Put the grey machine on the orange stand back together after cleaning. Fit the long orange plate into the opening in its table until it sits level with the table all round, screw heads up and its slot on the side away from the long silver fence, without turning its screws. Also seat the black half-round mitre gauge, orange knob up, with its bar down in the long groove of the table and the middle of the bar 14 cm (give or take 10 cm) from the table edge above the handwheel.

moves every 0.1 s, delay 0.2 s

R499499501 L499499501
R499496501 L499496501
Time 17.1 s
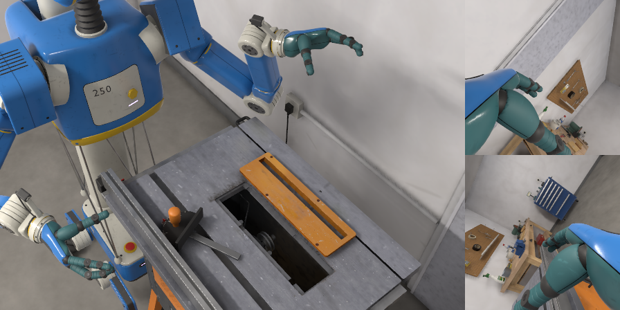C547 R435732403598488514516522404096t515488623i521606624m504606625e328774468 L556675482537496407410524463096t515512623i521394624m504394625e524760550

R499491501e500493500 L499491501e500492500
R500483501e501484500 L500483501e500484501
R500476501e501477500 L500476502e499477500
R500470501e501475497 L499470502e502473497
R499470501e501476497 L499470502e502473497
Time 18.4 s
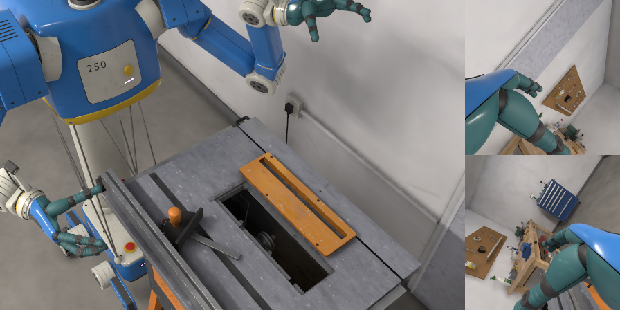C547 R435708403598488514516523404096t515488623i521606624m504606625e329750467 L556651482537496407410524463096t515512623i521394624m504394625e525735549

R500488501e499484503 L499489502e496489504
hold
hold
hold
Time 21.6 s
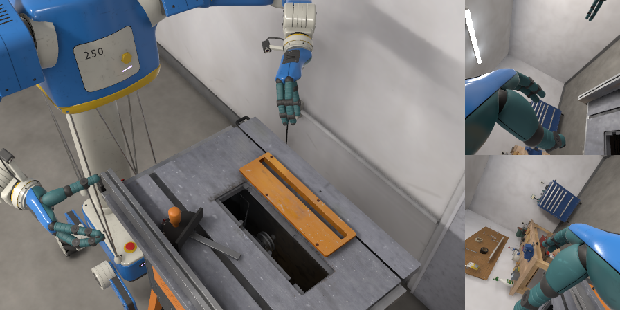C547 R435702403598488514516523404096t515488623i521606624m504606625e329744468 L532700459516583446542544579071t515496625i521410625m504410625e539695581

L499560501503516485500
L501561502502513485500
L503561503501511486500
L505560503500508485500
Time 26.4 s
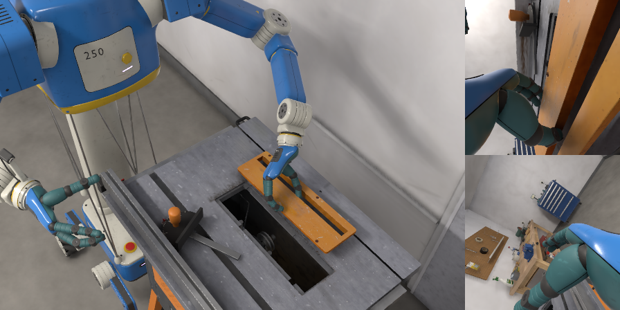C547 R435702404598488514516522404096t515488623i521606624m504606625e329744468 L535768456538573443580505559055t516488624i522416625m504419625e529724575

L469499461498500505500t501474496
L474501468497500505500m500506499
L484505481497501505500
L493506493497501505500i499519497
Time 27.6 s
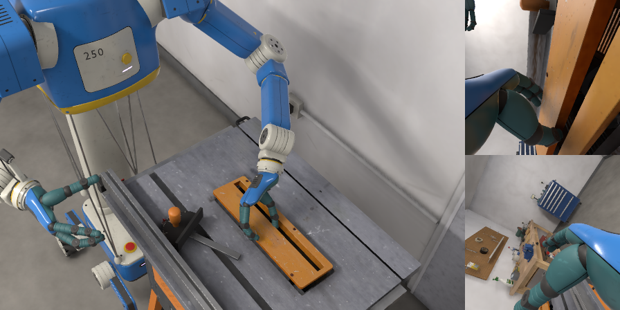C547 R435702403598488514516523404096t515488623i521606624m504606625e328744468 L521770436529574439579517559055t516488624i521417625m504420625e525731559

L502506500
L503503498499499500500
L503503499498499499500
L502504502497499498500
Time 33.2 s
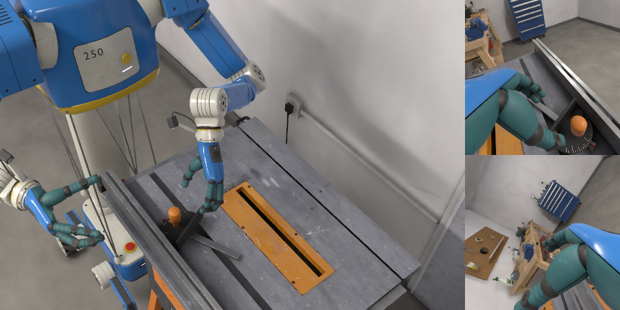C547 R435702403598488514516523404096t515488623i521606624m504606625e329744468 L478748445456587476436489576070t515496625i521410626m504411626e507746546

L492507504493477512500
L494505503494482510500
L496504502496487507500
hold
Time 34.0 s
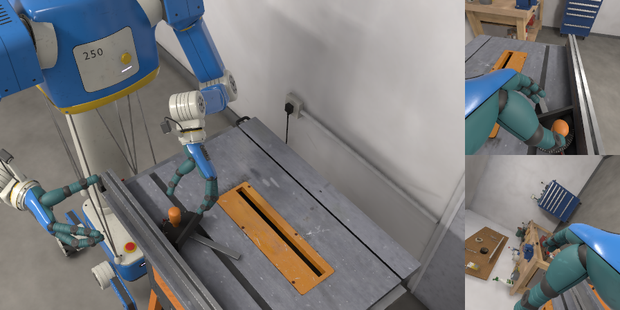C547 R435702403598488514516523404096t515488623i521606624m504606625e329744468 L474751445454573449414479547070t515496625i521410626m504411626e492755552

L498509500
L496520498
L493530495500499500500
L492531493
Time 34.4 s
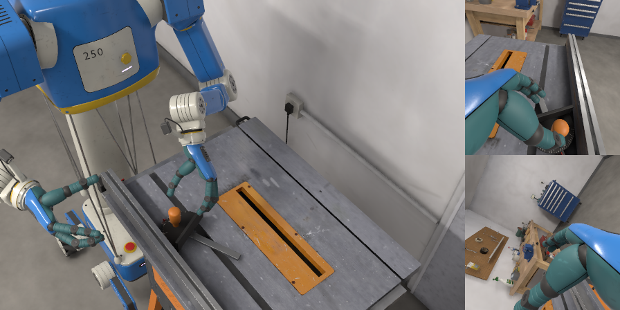C547 R435702403598488514516523404096t515488623i521606624m504606625e329744468 L473755445454573449414479547070t515496625i521410626m504411626e490756553

L491527493
L493519494
L496510497
hold
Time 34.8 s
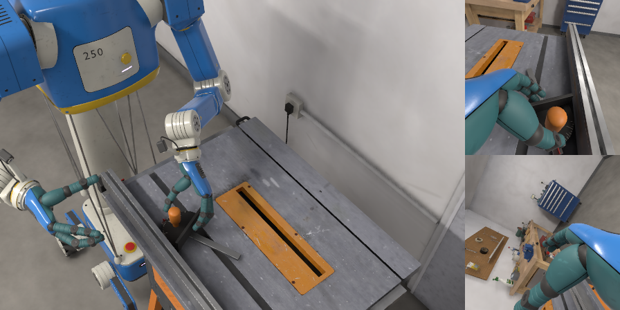C547 R435702403598488514516523404096t515488623i521606624m504606625e329744468 L470766442455573448414479546070t515496625i521410626m504411626e486758555

L500499501
L500498501
hold
Lt500497500i500503500m500505500
hold
Lt500497500i500503500m500505500
Lt500497500i500504500m500499500
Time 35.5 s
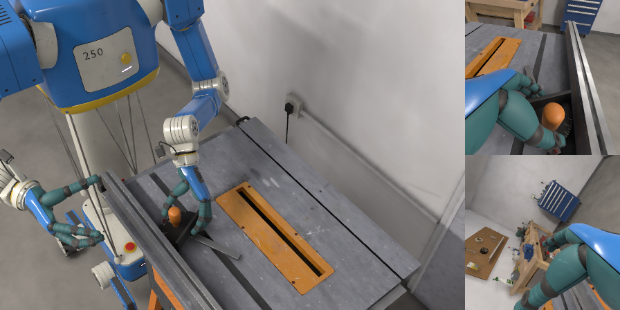C547 R435702403598488514516523404096t515488623i521606624m504606625e329744468 L470767441455573448414479546067t515495625i521412626m504413626e486758555

Lt500497500
Lt500497500i500504500
Lt500497500i500504500
Lt500496500i500499500
hold
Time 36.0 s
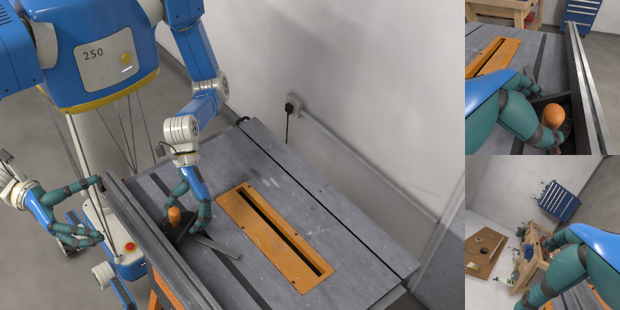C547 R435702403598488514516523404096t515488623i521606624m504606625e329744468 L470767441455573448414479546060t515490625i521416626m504413626e486758555

Lt500495499i500504499m500503499
Lt501479497i499516498m500508499
Lt503464492i499525496m500513498
Lt504460489i499527495m500514498
Lt504458487i499529494m500516497
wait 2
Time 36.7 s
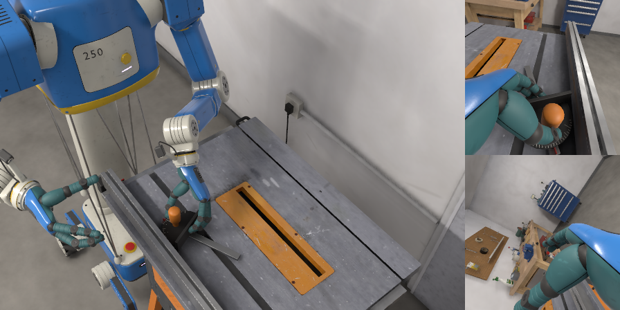C547 R434702403598488514516523404096t515488623i521606624m504606625e329744468 L470767441455573448414480546054t514486624i521418625m504415625e486758555

hold
L500489501500501499500
L500480503499501498500
L499476508500505498500e513494497
L499480516502510499500e519493503
L500487522503514499500e524491509
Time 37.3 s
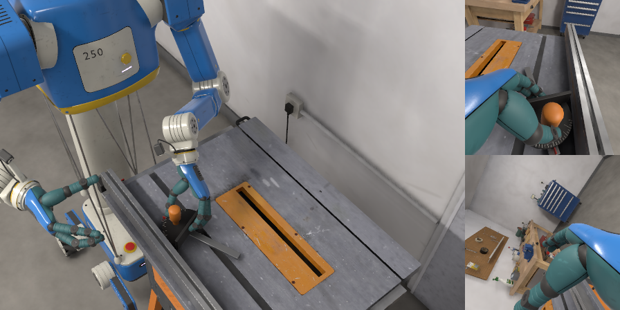C547 R435703403598488514516523404096t515488623i521606624m504606625e329744468 L469763442456573448414481547054t515485624i521418625m503415625e487757554

L500493524504516499500
L499497524505516500500
L499497523505516500500
L499497522504515500500
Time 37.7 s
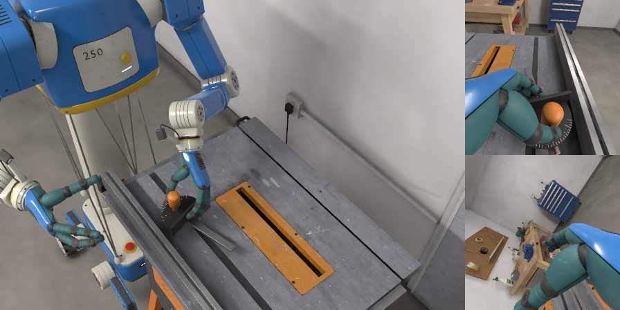C547 R435702403598488514516523404096t515488623i521606624m504606625e329744468 L469759450448576461424479561054t515485624i521418625m503415625e496754558

L499497520503513499500
L499497516503510500500
L499498512502508500500
L499497507
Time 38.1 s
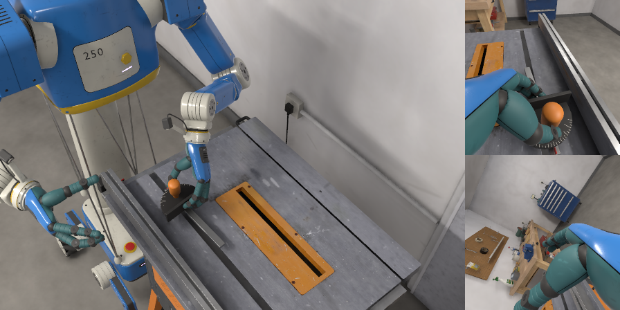C547 R435702403598488514516523404096t515488623i521606624m504606625e329744468 L468759458442578476436475573054t515485624i521418625m503415625e502751562

L500498504500502499500
hold
L500498501
hold
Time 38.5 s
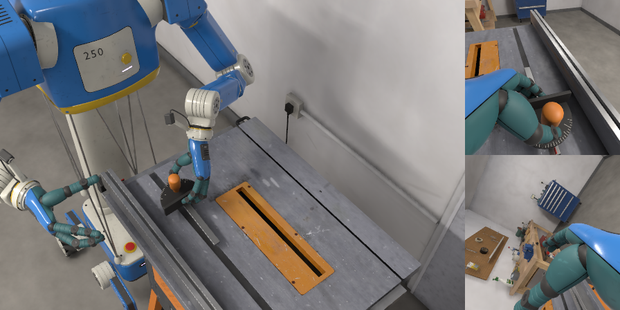C547 R435703403598488514516523404096t515488623i521606624m504606625e329744468 L468759460441578481440474576054t515485624i521418625m503415625e503750562

L499500501
L498505501
L498509501
L500509501
L500507500
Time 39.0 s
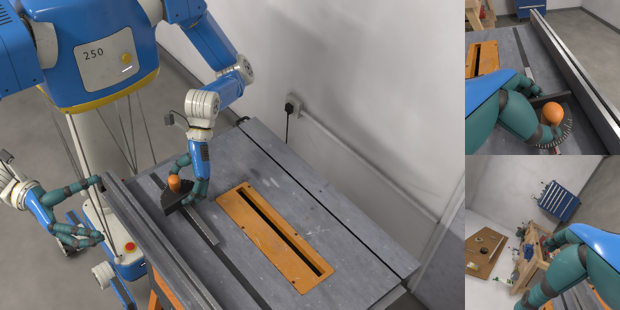C547 R435703403598488514516523404096t515488623i521606624m504606625e329744468 L467761460441578481440474576054t515485624i521418625m503415625e503750563

L499504500
L498502499
L498502500499499501500
L499502500498499502500t503460488i500531493m501517497
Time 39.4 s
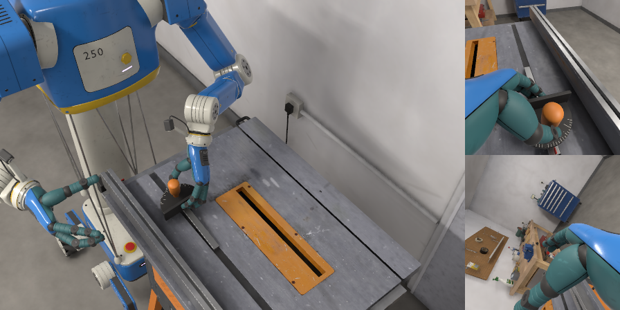C547 R435702403598488514516523404096t515488623i521606624m504606625e329744468 L467764460441579480440474576054t515485624i521418625m503415625e502751564

L500502503497500502500
L502502504497500502500
L502502504495500501500
L501503504495500501500
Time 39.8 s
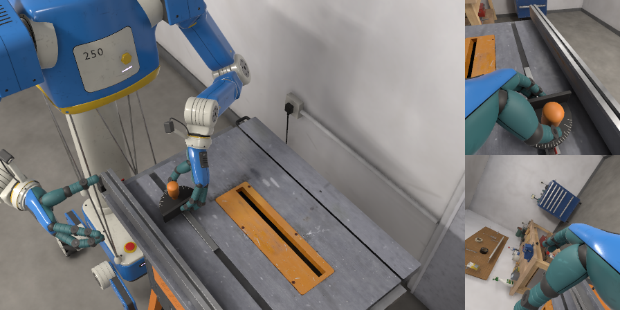C547 R435703403598488514516523404096t515488623i521606624m504606625e329744468 L467766460440577478440475576053t512485624i522419625m504415626e500752567

L500504505495500501500
L500504505495500500500
L500504505495500500500
L500503504496500500500
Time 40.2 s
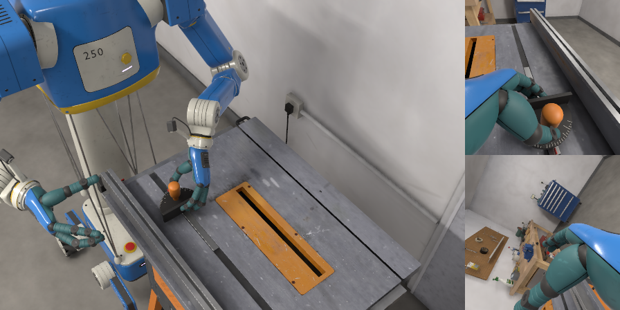C547 R435702403598488514516523404096t515488623i521606624m504606625e329744468 L467768460438574474441478578053t513485624i522419625m504415626e499752572

Lt507459487i498529493
hold
hold
hold
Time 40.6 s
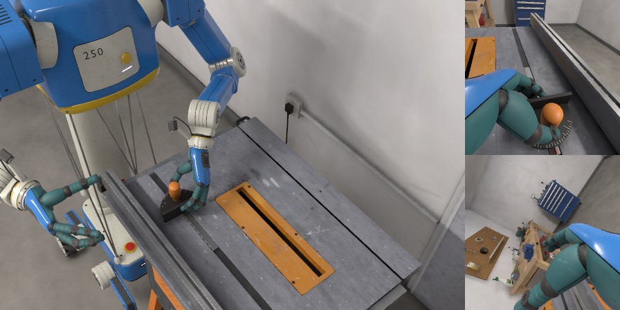C547 R435702403598488514516523404096t515488623i521606624m504606625e329744468 L467769461438573470441482579053t514485624i522418625m504415626e498752575

L500500501t504472494i499519497m500511498
Lt501493500i500505500m500503500
Lt500501500i500498500m500498500
Lt500503500i500496500m500496500
Lt500507499i500494500m500493500
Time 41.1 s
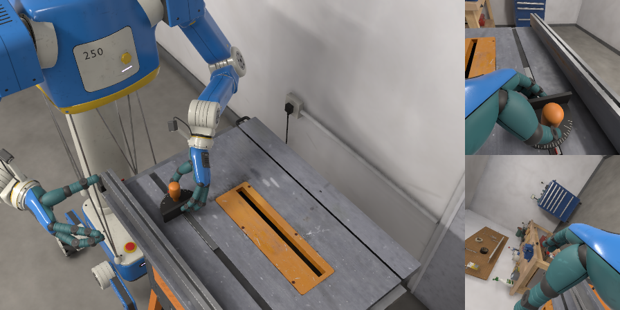C547 R435702403598488514516523404096t515488623i521606624m504606625e329744468 L467769461439573470441482579056t514487625i522418626m504415626e498752575

Lt500512499i499490500m500490500
Lt501508500i499495500m500496500
Lt501503501i499500500m500503500
L501496501t501499501
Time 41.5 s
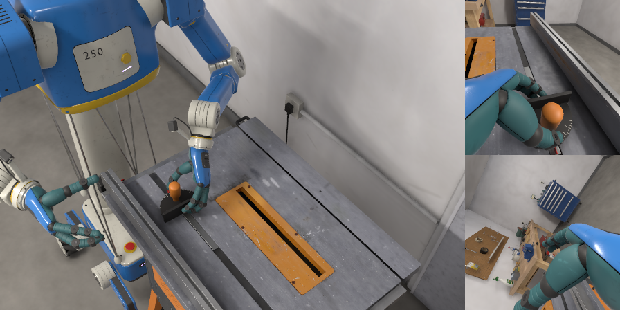C547 R435702403598488514516523404096t515488623i521606624m504606625e329744468 L467769461439573470441482578074t514496624i522409626m504406626e498752575

L504488503t500498500
L508479505
L511468507
L514461507
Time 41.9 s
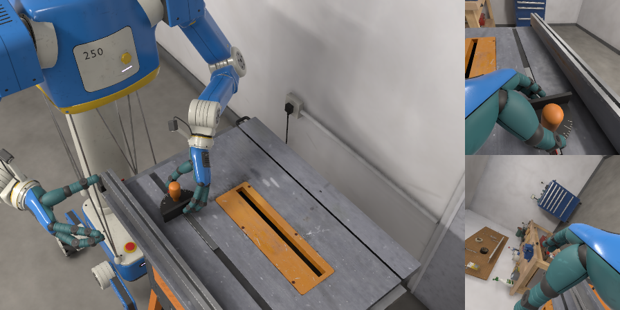C547 R435702403598488514516523404096t515488623i521606624m504606625e329744468 L468767462439573470441482578071t515496625i521410626m504410626e499751575

L520457506
L524458505e526483493
L526462504e526482495
L525467504e522484496
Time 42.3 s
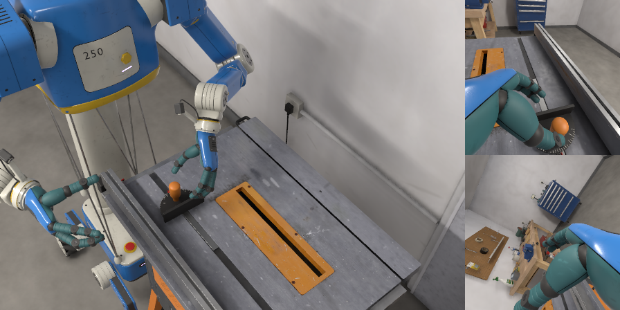C547 R435702403598488514516522404096t515488623i521606624m504606625e329744468 L474753464439573470441482578071t515496624i521411626m504410626e507747572

L520475503e516489496
L513483502
L506491501
hold
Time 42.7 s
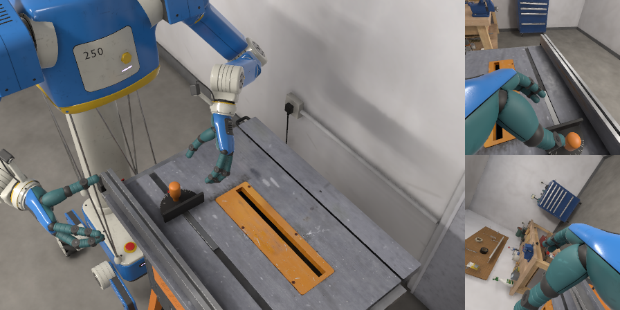C547 R435703403598488514516523404096t515488623i521606624m504606625e329744468 L483741465439573470441482578071t515496624i521411626m504410626e514742571

hold
hold
hold
hold
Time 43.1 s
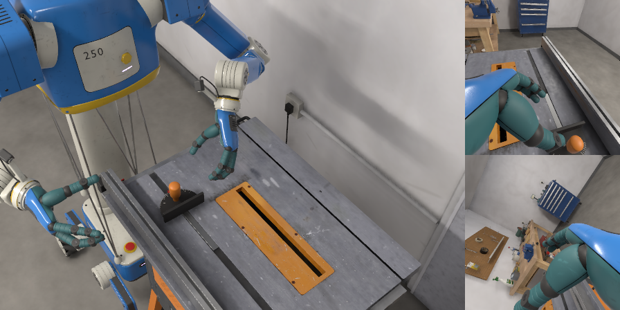C547 R435702403598488514516523404096t515488623i521606624m504606625e329744468 L484740465439573470441482578071t515496624i521411626m504410626e514741571

hold
hold
hold
hold
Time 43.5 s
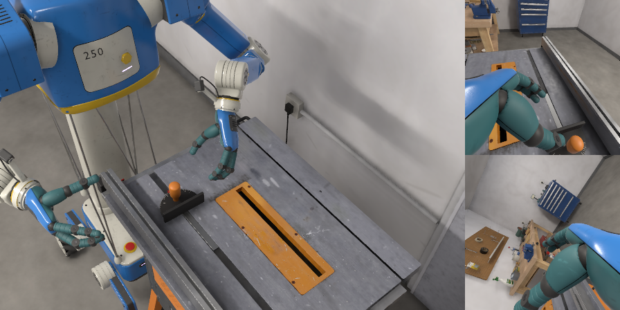C547 R435702403598488514516523404096t515488623i521606624m504606625e329744468 L484740465439573470441482578071t515496624i521411626m504410626e514741571

hold
